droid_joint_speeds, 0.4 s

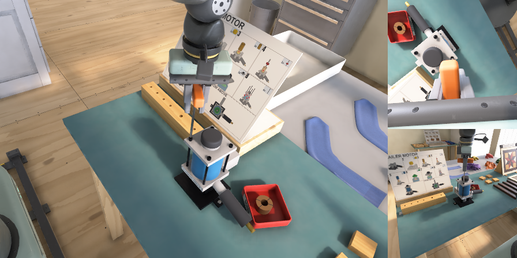R joints -15 16 -21 107 7 59 114, 502 -20 1099, 0 0 -100, -85 53 0, 19. Torso joints 574. Camera 200 -342 1474, 49 51 -71, 78 -62 9

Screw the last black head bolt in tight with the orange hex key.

[0.29, -0.03, 0.34, 0.02, -0.10, -0.02, -2.11, 1.00, 0.000]
